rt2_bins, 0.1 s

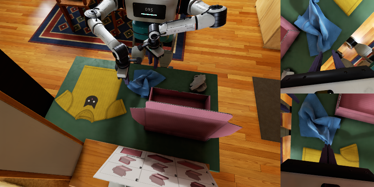R 558 -54 83, 0 0 -100, 100 8 0, 2. L 393 75 76, -1 0 -100, -64 -77 0, 40. Base. Camera 1058 180 903, -46 -15 -87, -22 97 -5

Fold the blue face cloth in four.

0 132 127 130 128 128 123 255 128 125 129 127 128 134 175 128 128 128
